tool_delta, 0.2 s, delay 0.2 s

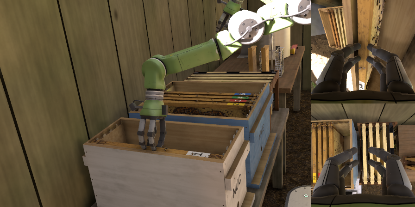R 304 230 1615, -44 87 23, 47 0 89, 25, tips 18 -21 147, 18 21 147, -18 21 147, -18 -21 147. L -78 471 932, -19 92 -34, 42 39 82, 14, tips 18 16 146, 18 -13 149, -18 -14 148, -18 17 146. Base. Camera 1276, -5 33 94, 99 13 0

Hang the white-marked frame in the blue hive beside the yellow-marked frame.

R501498501500500500499i500500500m500500500r500500501 L499490475498499500487t500470484i500546467m500544469r500458474 B500500500
